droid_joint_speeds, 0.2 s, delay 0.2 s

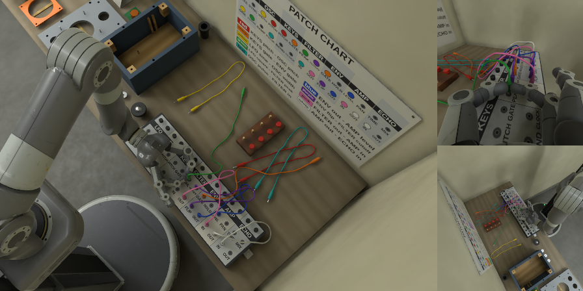R joints -6 62 10 123 125 -98 126, 435 -161 82, 8 -96 -28, -100 -8 -1, 3, tips 0 -16 159, 30 93 176, 0 10 161, -30 96 176. Torso joints 876. Base. Camera 311 -425 1184, 23 22 -95, 66 -75 -2

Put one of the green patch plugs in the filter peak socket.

[-0.01, 0.01, 0.00, 0.00, 0.01, -0.01, 0.01, 1.00, 0.000, 0.015, -0.015, 0.000, 0.000, 0.000, 0.000, -0.025, -0.025, 0.000, 0.000, 0.000, -0.002, 0.000, 0.000, 0.00]
